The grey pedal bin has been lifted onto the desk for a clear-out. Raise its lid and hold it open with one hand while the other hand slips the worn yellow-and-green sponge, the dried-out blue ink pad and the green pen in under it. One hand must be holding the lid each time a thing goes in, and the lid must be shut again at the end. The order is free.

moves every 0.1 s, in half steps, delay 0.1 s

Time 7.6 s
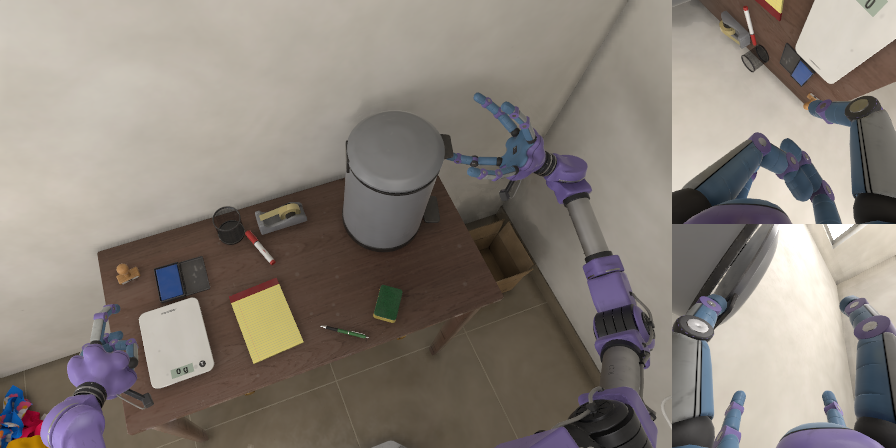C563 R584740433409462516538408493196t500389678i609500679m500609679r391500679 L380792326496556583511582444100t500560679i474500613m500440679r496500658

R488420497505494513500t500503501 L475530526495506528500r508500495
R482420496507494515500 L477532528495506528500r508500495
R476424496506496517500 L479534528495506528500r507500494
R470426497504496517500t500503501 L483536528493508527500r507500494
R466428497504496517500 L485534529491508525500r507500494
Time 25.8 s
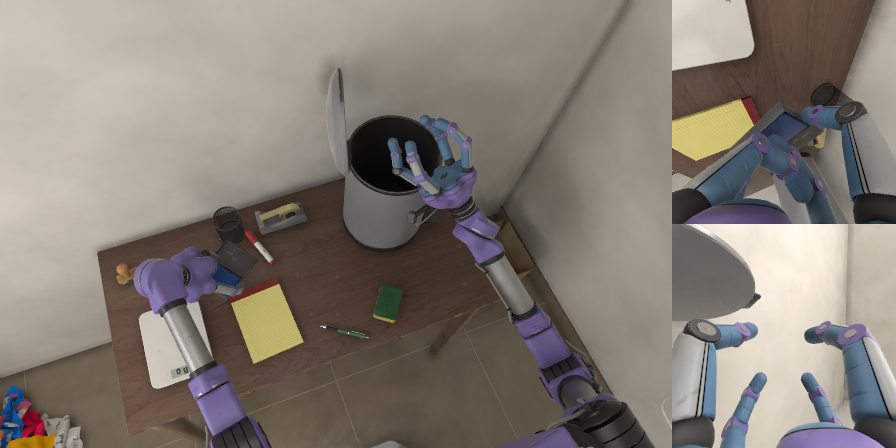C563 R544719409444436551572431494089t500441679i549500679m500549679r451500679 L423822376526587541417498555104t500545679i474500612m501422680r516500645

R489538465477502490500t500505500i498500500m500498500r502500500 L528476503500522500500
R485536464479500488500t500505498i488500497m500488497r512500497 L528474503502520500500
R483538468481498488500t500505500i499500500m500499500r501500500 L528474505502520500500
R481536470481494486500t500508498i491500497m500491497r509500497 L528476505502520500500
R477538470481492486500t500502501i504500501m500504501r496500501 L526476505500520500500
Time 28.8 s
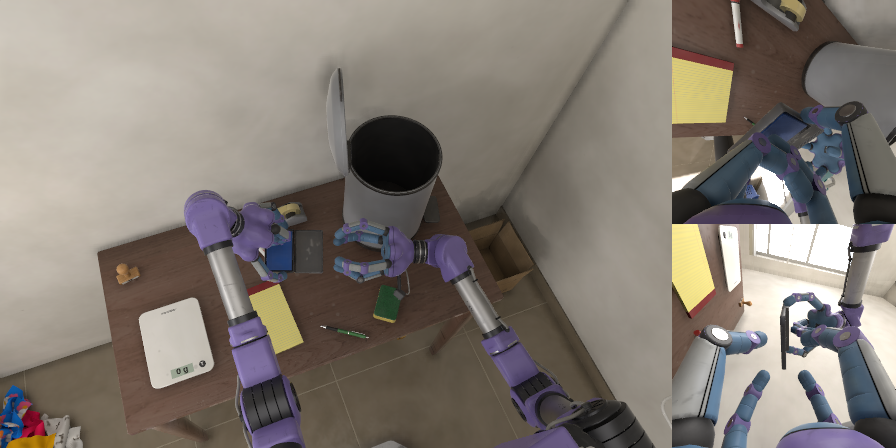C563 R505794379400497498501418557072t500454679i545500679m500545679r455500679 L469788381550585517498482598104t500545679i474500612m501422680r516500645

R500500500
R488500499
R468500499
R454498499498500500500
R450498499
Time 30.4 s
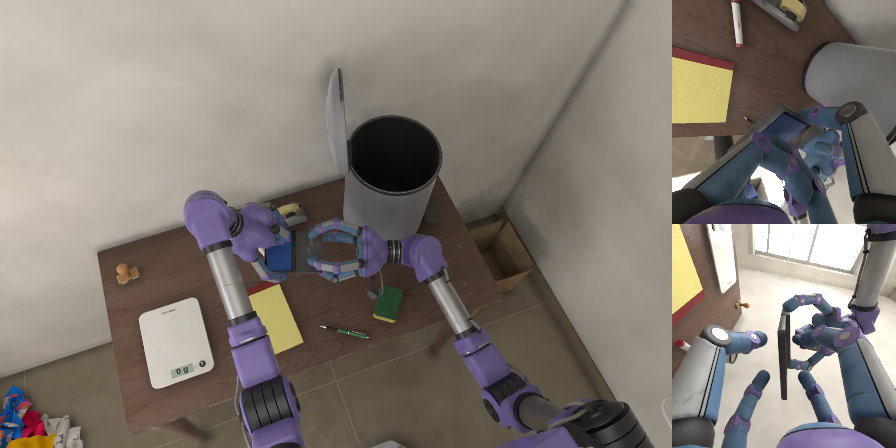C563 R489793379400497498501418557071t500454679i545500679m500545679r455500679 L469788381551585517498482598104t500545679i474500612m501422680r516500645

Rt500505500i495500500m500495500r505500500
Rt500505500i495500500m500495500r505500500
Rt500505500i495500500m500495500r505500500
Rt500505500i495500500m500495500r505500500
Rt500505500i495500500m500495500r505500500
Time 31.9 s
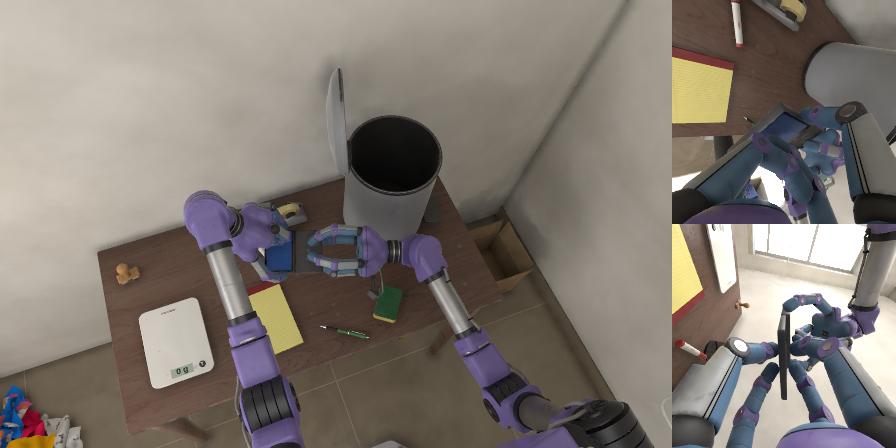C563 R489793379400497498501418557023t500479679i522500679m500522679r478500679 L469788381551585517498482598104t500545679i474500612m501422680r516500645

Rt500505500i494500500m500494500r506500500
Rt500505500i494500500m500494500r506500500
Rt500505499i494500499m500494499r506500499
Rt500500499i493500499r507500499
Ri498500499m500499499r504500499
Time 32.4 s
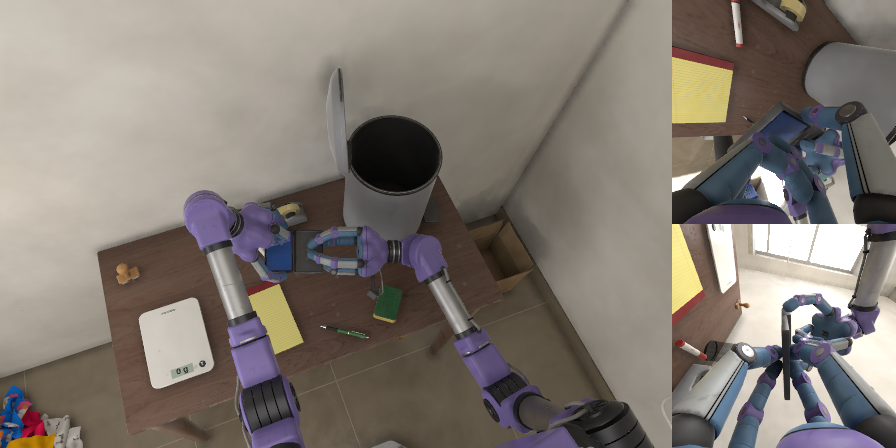C563 R489793379400497498501418557010t500485679i515500680m500515680r486500680 L469788381551585517498482598104t500545679i474500612m501422680r516500645

Rt500510495i487500492m500486492r512500492
Rt500519490i476499484m499475484r524501484
Rt500524485i468499476m499467476r531501476
Rt500521486m498468477r530501478
Ri469498477
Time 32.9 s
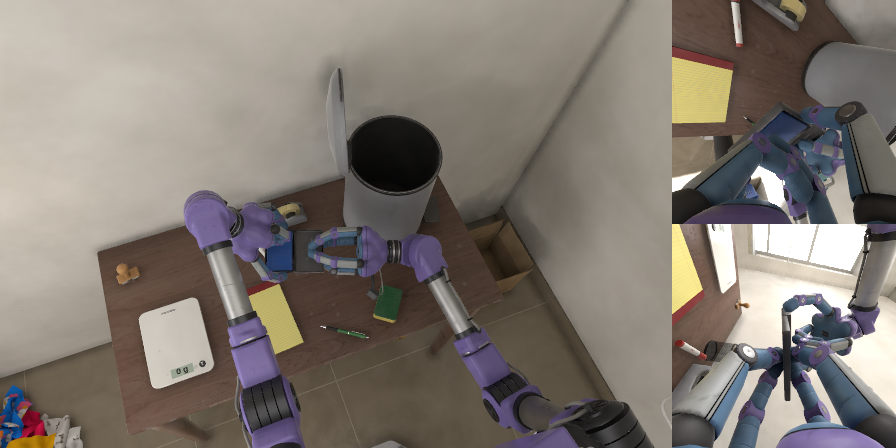C563 R489793379400497498501418557004t500488678i512501678m501512678r489499678 L469788381551585516498482598104t500545679i474500612m500422680r516500645

Ri470497478
Rm498469478
hold
Lt500518501m500488499
Lt500521503m500486499
Lt500521502
Ri469496478r529502479 Lt500522500m500492499
Lt500520499m500499500
Lt500518498m500502500
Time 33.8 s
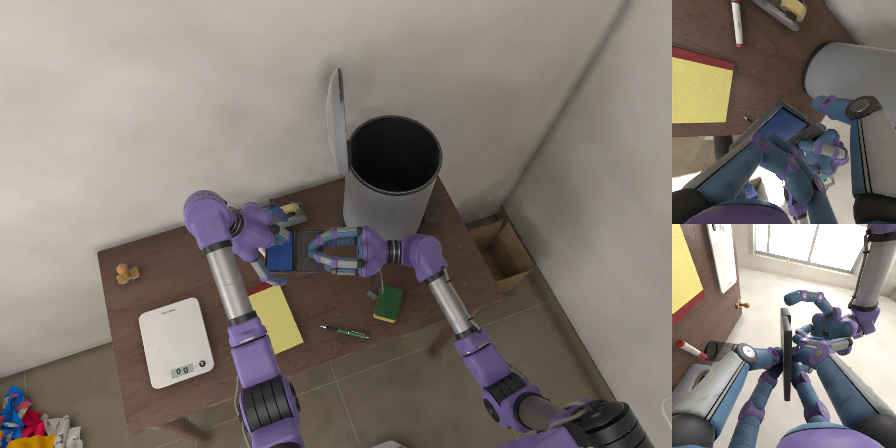C563 R489793379400497498501418557004t500488677i512501678m501512678r489499678 L468788381551585517498482598148t500575682i474500612m500408679r516500645

Lt500512498
hold
Lt500503499
hold
Ri469495477m497469478r529503479
hold
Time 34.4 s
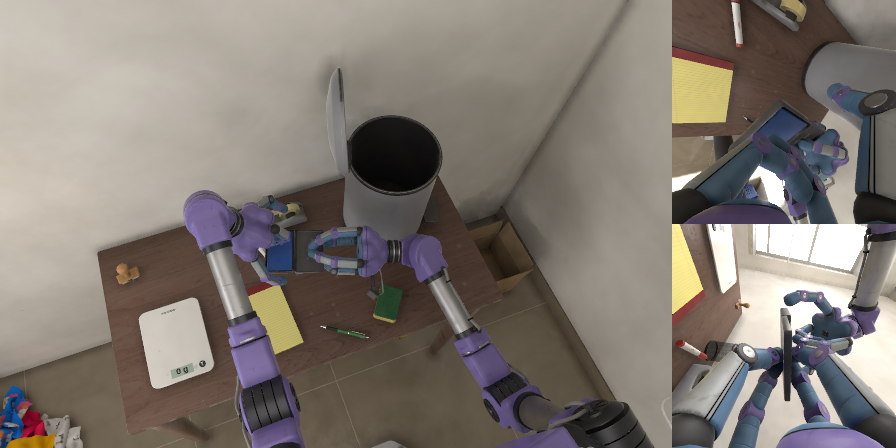C563 R489793379400497498501418557004t500488677i512501678m501512678r489499678 L469788381551585517498482598161t500591679i474500612m500410679r516500645

hold
R526502501 L492488497
R554504503 L482474494
R576504502 L475460491
R578502500i469494477r529504479 L475456493
R552500499 L484470496
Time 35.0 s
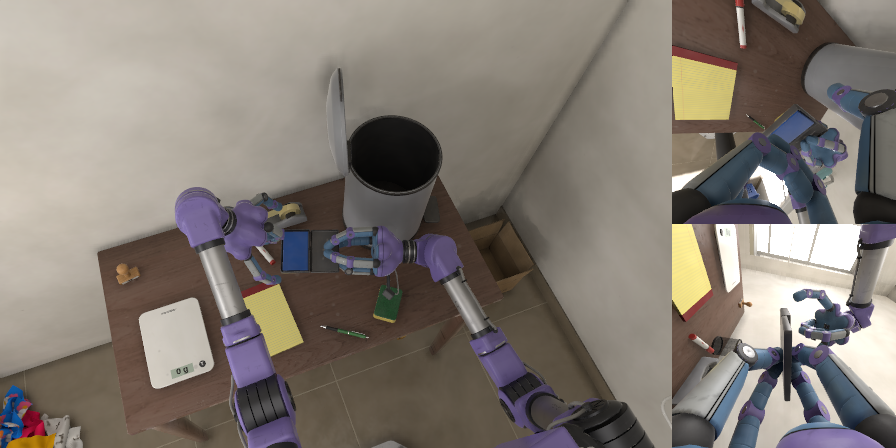C563 R503794379400498498501418557004t500488678i512501678m501512678r489499678 L464781380550585517498482598161t500591679i474500612m500410679r516500645

hold
L498500500
hold
hold
Rt501520487i469493477m496470478r529505479 Lt500504501i504500511m500514501r496500507
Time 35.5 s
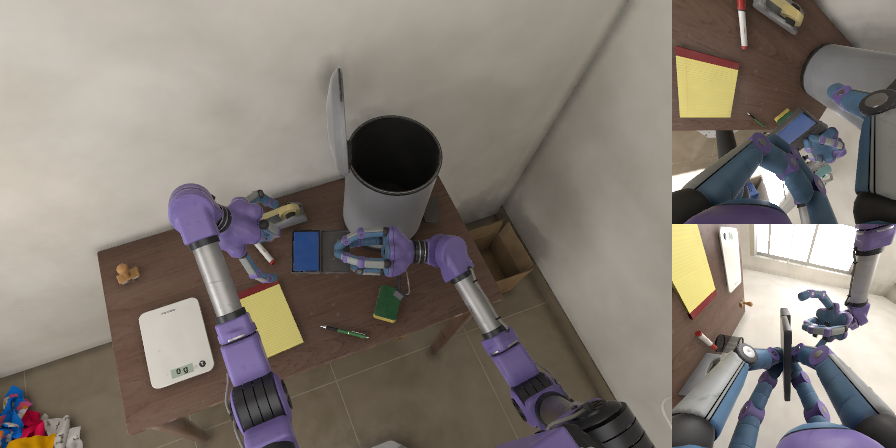C563 R505794379400497498501418557004t500488678i512501678m501512678r489499678 L463780379551585517498482598161t500591679i474500612m500410679r516500645

Lt500507500r492500510
Lt500508500i504500511m500513501r491500510
Lt500508499i504500511m500509500r491500510
Lt500508499i505500511m500507499r490500509
Lt500508499i505500511r490500509
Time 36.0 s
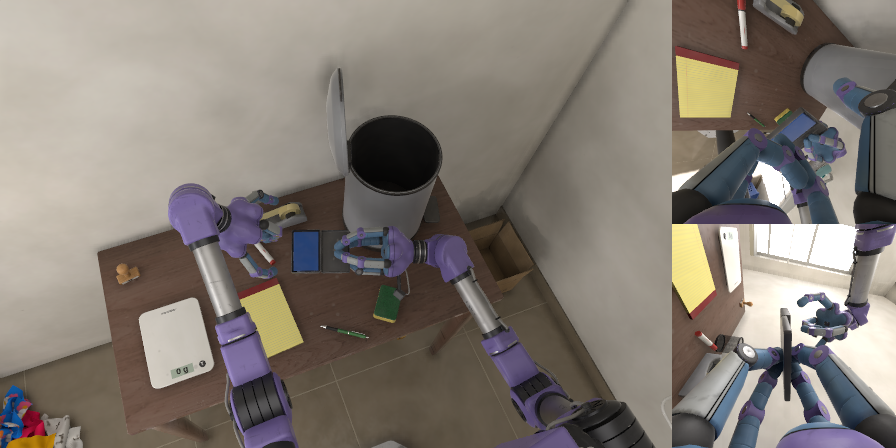C563 R505794379400497498501418557004t500488678i512501678m501512678r489499678 L463780379551585517498482598155t500603679i480500626m500428680r504500661

Lt500507499i506500510r489500508
Rt501520487i469492477 Lt500507499i506500511r489500508
Lt500507498i507500510r488500507
Lt500507498i507500510r488500507
Lt500507498i508500510r488500507
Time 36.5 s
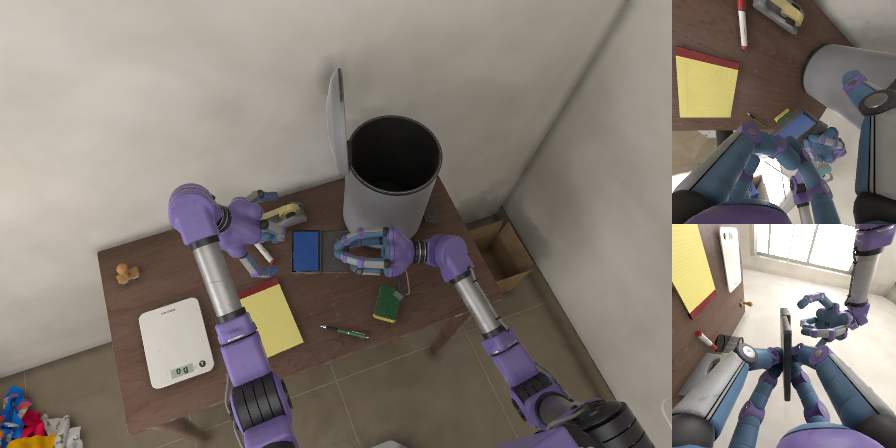C563 R505794379400497498501418557004t500488678i512501678m501512678r489499678 L463780379551585517498482598165t500615676i489500643m500430679r486500672

Lt500507498i508500510r488500507
Lt500507497i509500509r487500506
R504488498508496499500t501520486i469491476r529506479 L493484505504496500500t500507497i509500509r487500505
R513470493521492494500 L480456514508492499500i509500509r487500505
R521456490531490491500 L476442520510490497500i510500508r486500504
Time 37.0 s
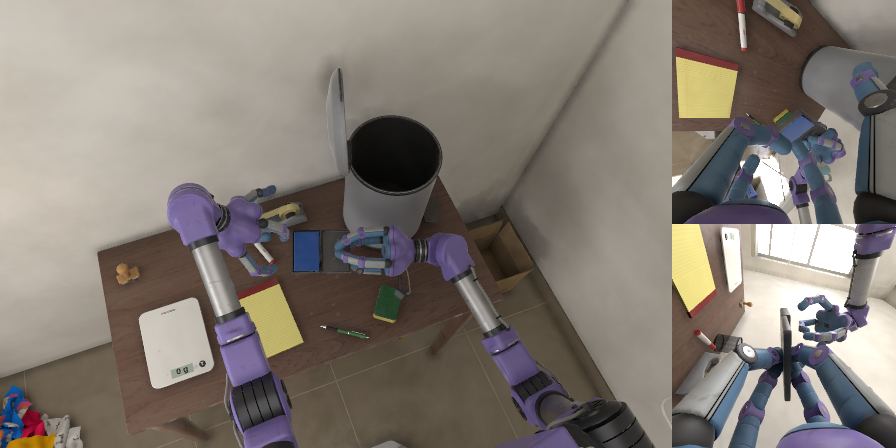C563 R506791378400499495498414552004t500488677i512501678m501512678r489499678 L462776381550584520495480598177t500626672i502500658m500430679r467500682

R523452490533490489500 L484448522510488497500i510500508r486500504
R521450492533488489500 L496464524510488497500i511500508r486500503
R521450492533488489500t501520487i469490476m495470478 L502474524510488497500i511500508r486500503
R523450494533488489500 L506482523508490497500i511500507r486500502
R524450496531488489500 L510486523507490495500i512500507r485500502
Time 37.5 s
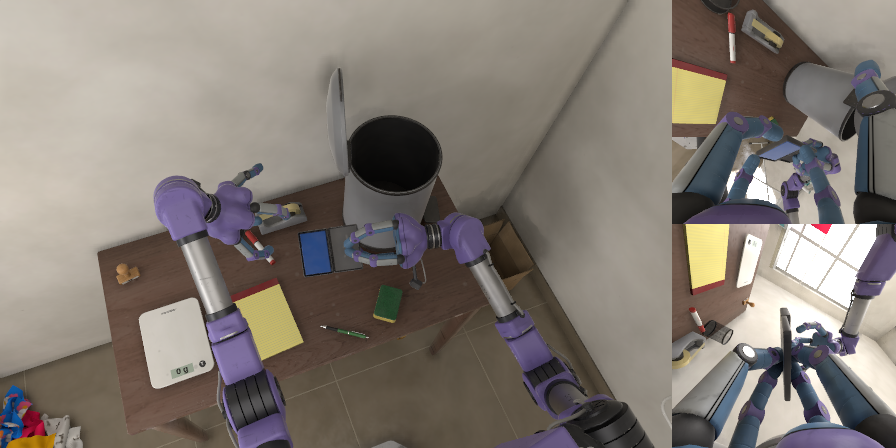C563 R512779376402513487485404522004t500488677i512501678m501512678r489499678 L460766387550580532485472595177t500627672i518500670m500430679r445500687

R526450505531488489500 L514488521507490493500i512500506r485500501
R527450511533488489500 L518488520507490491500i512500506r485500500
R530452517533488489500 L520488518505490488500i513500505r485500500
R532450521531488489500 L520486518504490484500i513500505r485500499
R534450525531488487500t501520487r528507479 L520486516504490482500i513500504r485500498
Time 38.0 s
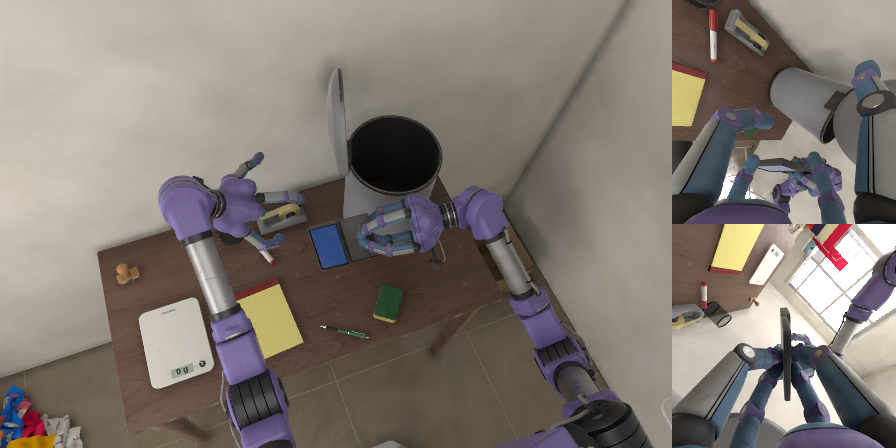C563 R520766379405527483474404491004t500488677i512501678m501512678r489499678 L465762393554574540473470591177t500627672i538500679m500430679r422500688

R537450530531488487500 L523486512504490480500i513500504r485500498
R541448532531488487500 L525484511504492478500i514500503r485500497
R543448532531490487500 L525482511502492478500i514500503r487500497
R545446533531490487500t501520487i469489476 L523482508500494476500i514500502r491500497
R549446533531490487500t501520487 L525480509499494474500i514500501r491500497
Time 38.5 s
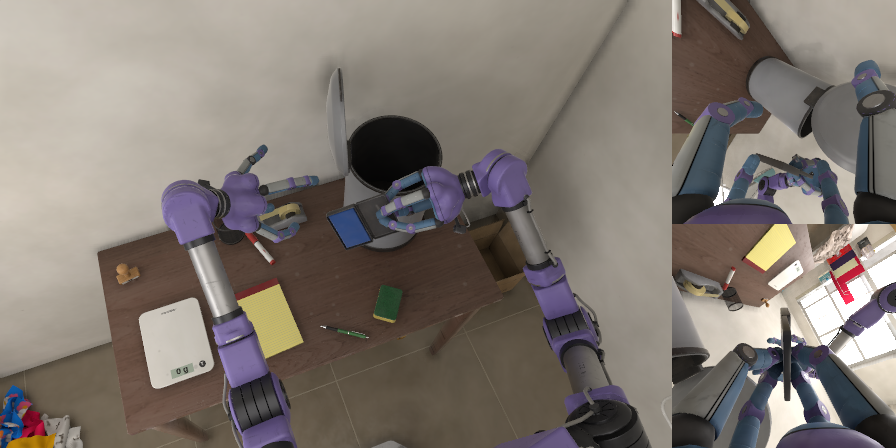C563 R531753387411543484465415461004t500488678i512501678m501512678r489499678 L471757396564562546461474588177t500626672i559500684m500430679r401500684

R551446533534492485500t501520487r528508479 L525478509499494474500t500499500i514500501r492500497
R551444531534492485500t501520487m494470479 L527476507499494474500i514500500r491500496
R551444533532494485500t501520487 L527476507497494474500t500498500i514500499r492500496
R547446537532496485500t501520487i469488476 L527476509497494472500t500498501i514500499r492500496
R540452540534500485500t501520487 L529476509497494470500i514500499r490500496
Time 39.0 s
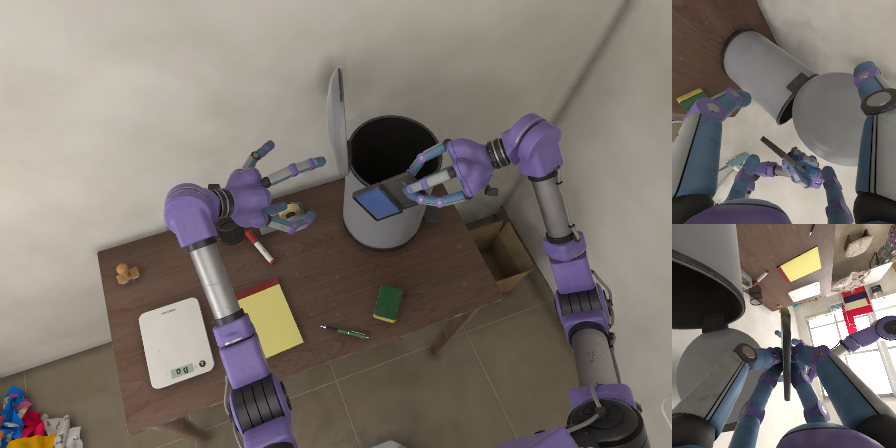C563 R545739397419558494459436436004t500488678i512501678m501512678r489499678 L479750399574546549451487586175t500624673i580500684m500430679r389500679

R529456547534502485500t501520487 L529476509495496471500t500499501i514500498r490500495
R517468554534504485500t501520487 L527474511495496471500i514500497r492500495
R504482561532508485500t501520487 L527474513495496471500t500499500i514500497r493500496
R494494564532512485500t501521487 L527476513495494471500t500499500i514500496r491500495
R489502567530512483500t501521487 L527474513495494473500t500498500i514500495r491500494
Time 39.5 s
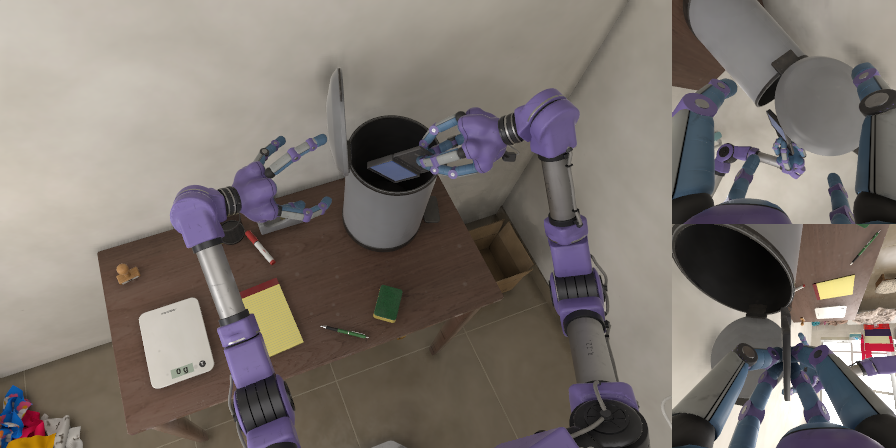C563 R550732412428568516448463423004t500488678i512500678m501512678r489499678 L487743402582528551446505584173t500623673i602500681m500430679r375500672

R485508567530514481500t501521487 L527474515495496473500i514500495r493500495
R483510565530514481500t502521486 L527474515497496474500t500498501i514500495r493500495
R484512563528516481500t502521486 L527476515495494473500t500498501i514500494r492500494
R484510561526516479500t502521486 L525476515495494473500i513500494r492500494
R485508545522514482500t502521486 L526480517496496480500t500499500i511500494r494500495
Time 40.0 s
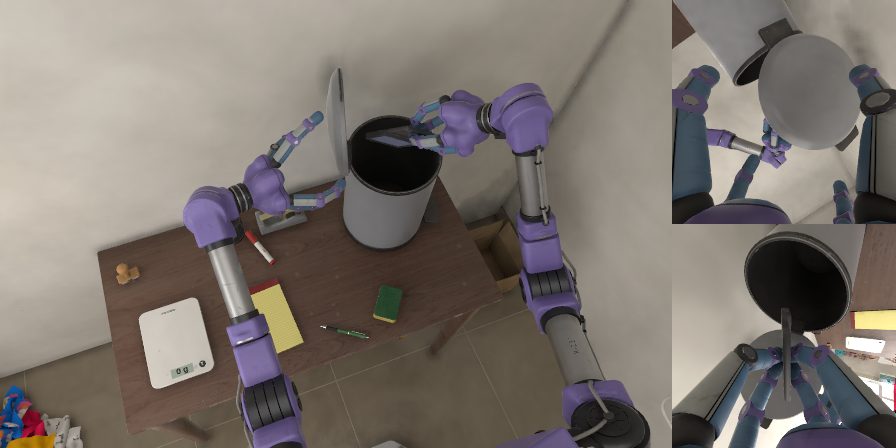C563 R547735430444572541436493424004t500488678i512500678m501512678r489499678 L494736406584510553446523581170t500619674i623500672m500430679r364500664

R492504521t502521486i469487475 L526490519499498490500i509500494
Rt502521486r528509479 L528498519500500496500i507500495
Rt502521486 L524500517i507500494r499500499
Rt502521486m493470479 L522500516t500502500i508500494
Rt502521486 L521498514i507500495
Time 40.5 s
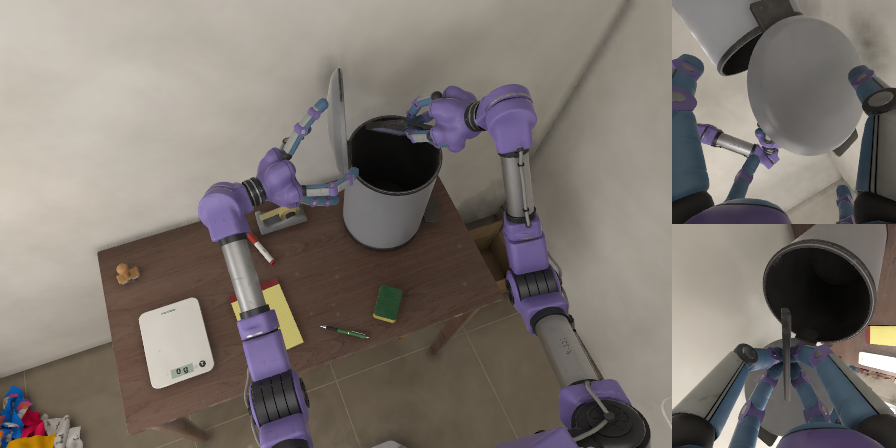C563 R546735433448572546433500426004t500488678i512500678m501512678r489499678 L500734411584506553447526581170t500620674i636500664m500430679r360500661

Rt502521486 L519500512t500503499
Rt502521486 L517502512
Rt502521486 L513502509
Rt502521486 L508500505
Rt502521486
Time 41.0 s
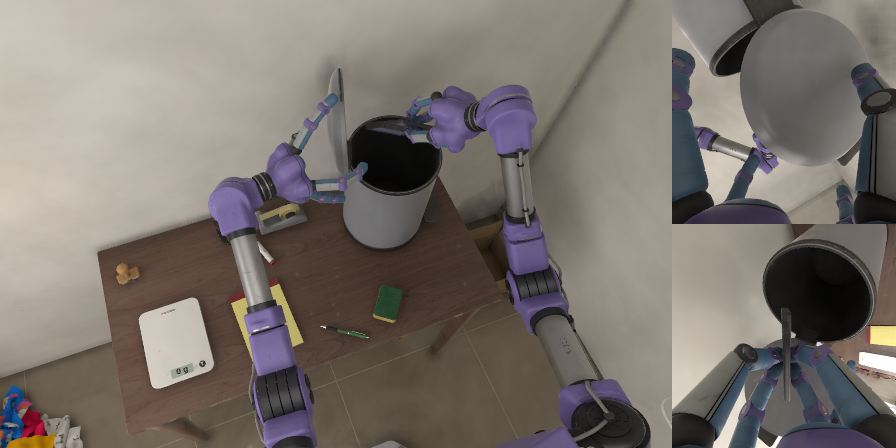C563 R546735433448572546433500426004t500488678i512500678m501512678r489499678 L504735413584506554447526581173t500622673i640500661m500430679r360500661

Rt502521486i469486476 Lt500499500
Rt502521486
Rt502521486 Lt500488504m500512500
Rt502521486 Lt500488505m500505502
Rt502521486 Lt500488504m500505502
Rt502521486 Lt500491503m500505502
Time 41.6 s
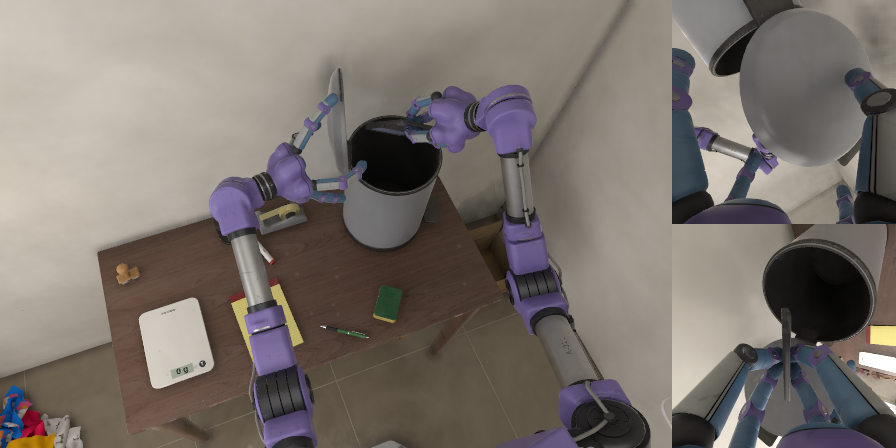C563 R546735433448572546433500426004t500488678i512500678m501512678r489499678 L504735413584506554447526580155t500611678i640500661m500436680r360500661

Rt502521486 Lt500493502m500506502
Rt502521486 Lt500492501m500506502
Rt502521486 Lt500493501m500506502
Rt502521486m492471479 Lt500492500m500506502
Rt502521486 Lt500491500m500506502
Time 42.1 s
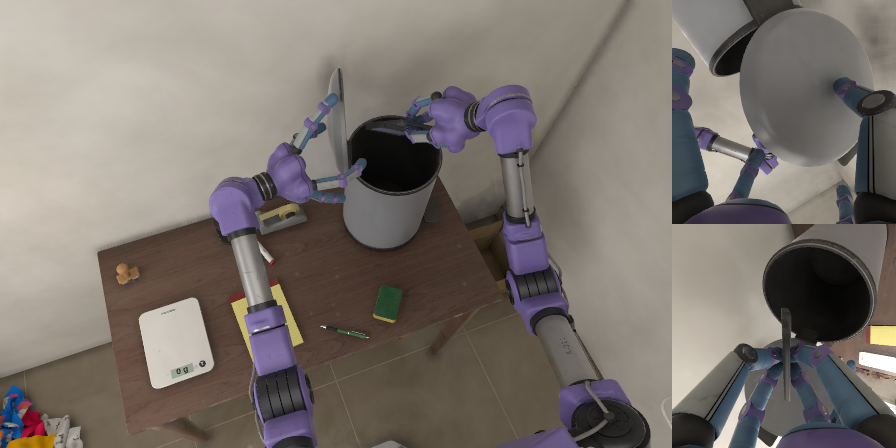C563 R546735433448572546433500426004t500488678i512500678m501512678r489499678 L504735413584506554447526580135t500598680i640500661m500444684r360500661

Rt502521486 Lt500491500m500507501
Rt502521486r528510480 Lt500490499m500509500
Rt502521486 Lt500488498m500511499
R500500500t502521485i469485475r528510479 Lt500489498m500511499
Rt502521485 Lt500489497m500511498
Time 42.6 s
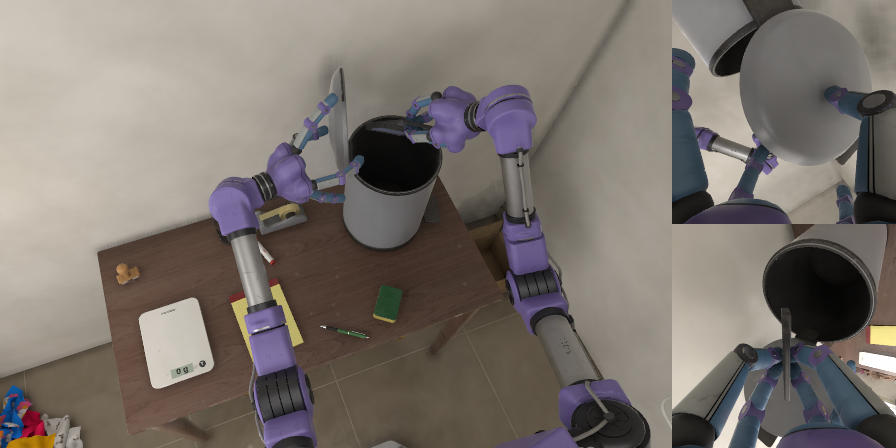C563 R546735433448572546433500426004t500488678i512500678m501512678r489499678 L504735413584507554446526580106t500582679i640500661m500456684r360500661

Rt502521486 Lt500494499m500511498
Rt502521486 Lt500501501m500511498
Rt502521486 Lt500504502m500510498
Rt502521486 Lt500505502m500511497
Rt502521486 Lt500506501m500511496
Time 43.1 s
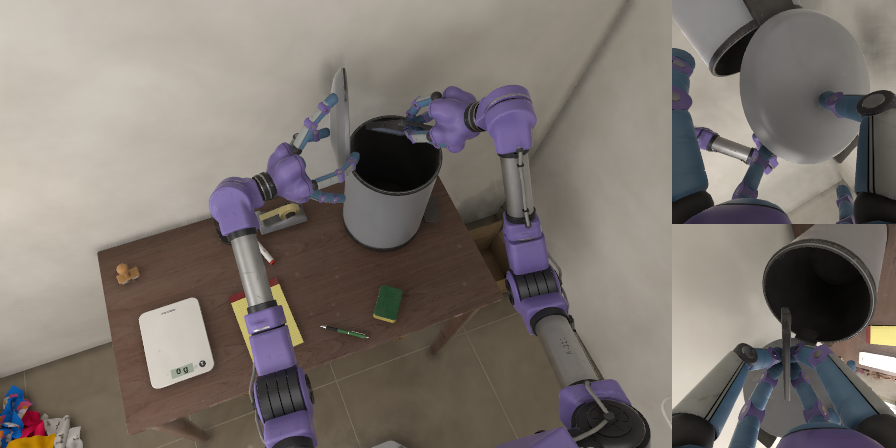C563 R546735433448572546433500426004t500488678i512500678m501512678r489499678 L504734413584507554446526580090t500579678i640500661m500469683r360500661

Rt502521486 Lt500507501
Rt502521486 Lt500508501
Rt502521486 Lt500507500
Rt502521486 Lt500503500
Rt502521486
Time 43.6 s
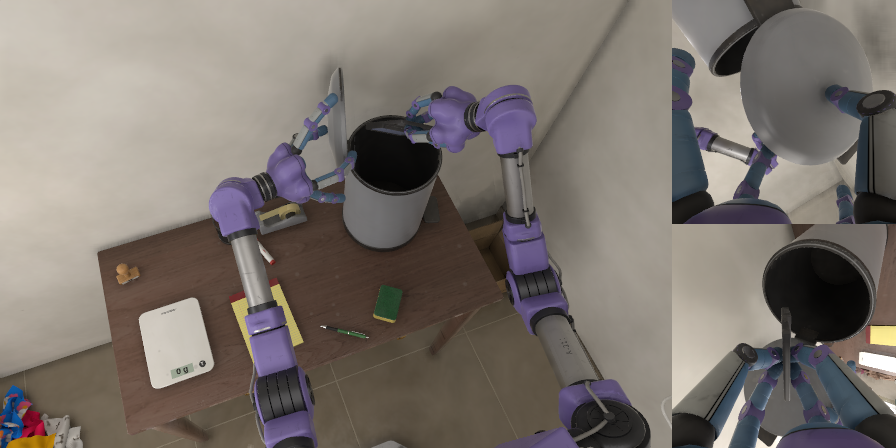C563 R546735433448572546433500426004t500488678i512500678m501512678r489499678 L504734413584507554446526580095t500590679i640500661m500475680r360500661

R500502500t502521486
R498532504496500498500t502521486
R495568506492500495500t502521486
R495584506490500495500t502521486
R498574504492500495500t502521486r528511479
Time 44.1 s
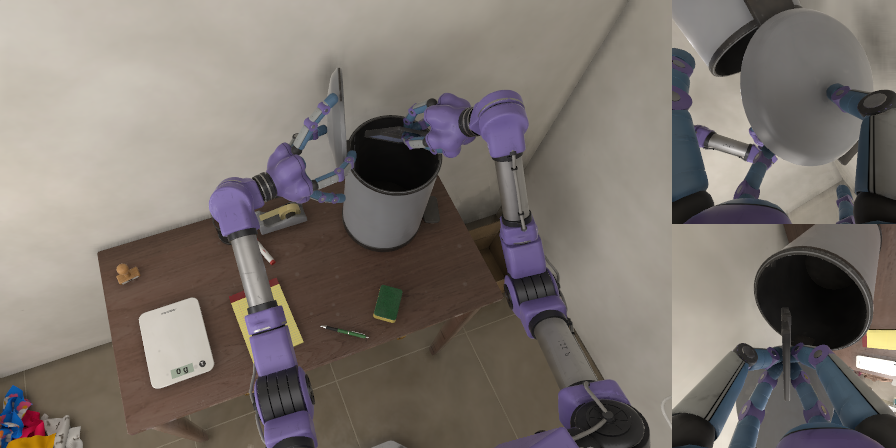C563 R545747434450575543433498426004t500488678i512500678m501512678r489499678 L504734413584507554446526580095t500590679i640500661m500476680r360500661

R500562502494500495500t502521486m491471479
R500554500496502496500t502521486
R500534500t502521486
R500514500498500498500t502521486
Rt502521486
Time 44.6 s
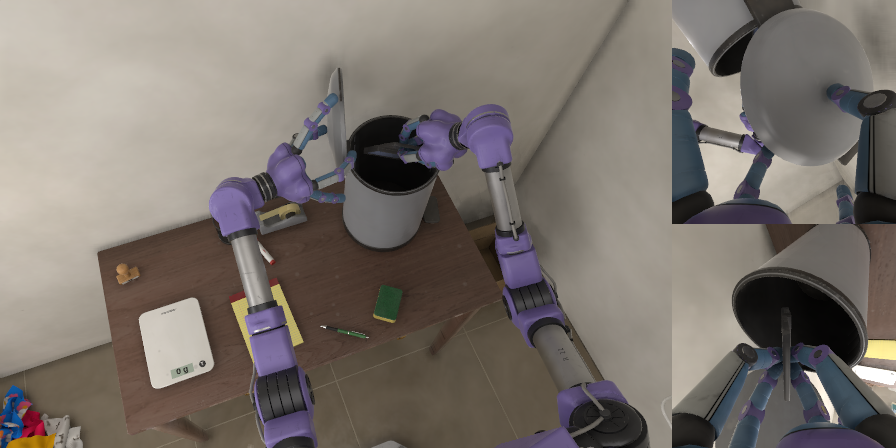C563 R545758434453578541432498426004t500488678i512500678m501512678r489499678 L504734413584507554446526580095t500590679i640500661m500476680r360500661

Rt502521486
Rt502521486
Rt501513492i479494486m496481488r518507488
Rt500502499i496498498m499497498r503501498
Rt500498500i502500500m500502500r498500500
Rt500496500i503499500m500503500r496500500
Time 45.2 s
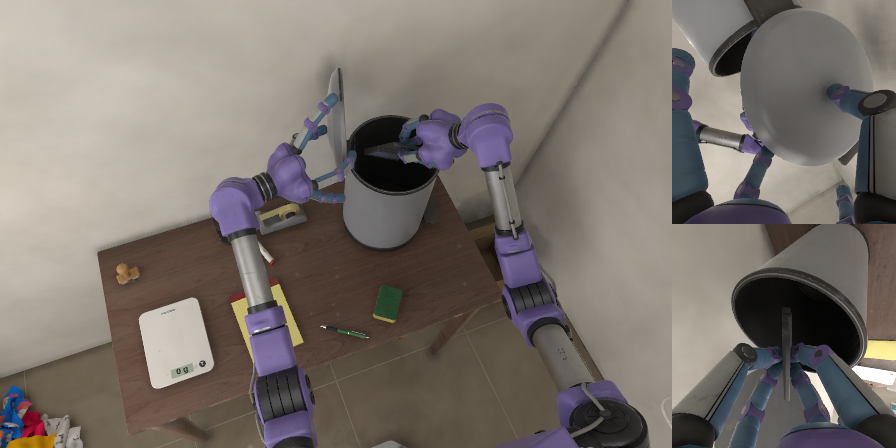C563 R545758434453579540432498426008t500486678i513501679m501514679r487499678 L504734413584507554446526580095t500590679i640500661m500476680r360500661

Rt500492500i508499500m499508500r492501500
Rt500482501i522499500m499522500r477501500
Rt500479500i528499499m499525500r473501500
Rt500484500i518499500m499518500r482501500
Ri507500501m499508501r493500501
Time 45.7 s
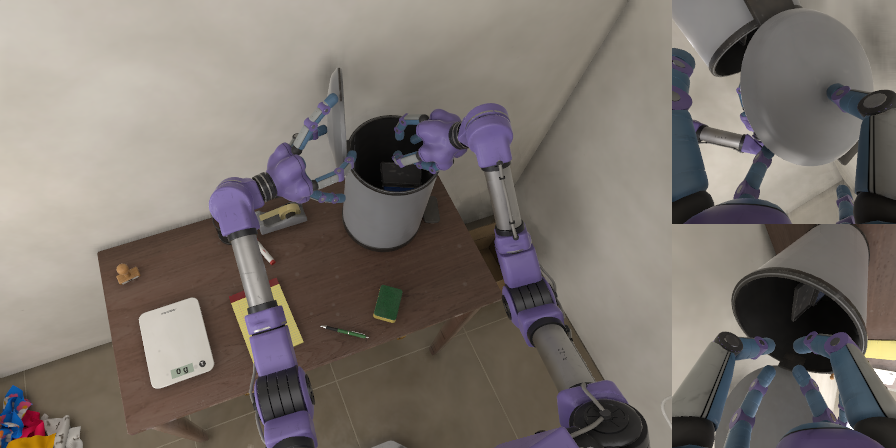C563 R545758434453579540432498426054t500464678i539500678m500537678r462500678 L504734413584507554446526580095t500590679i640500661m500476680r360500661

Rm500501501r499500501
hold
hold
R515474467501492494500t500490500i510500500m500510500r490500500
R533452433503484488500t500478500i522500500m500522500r478500500
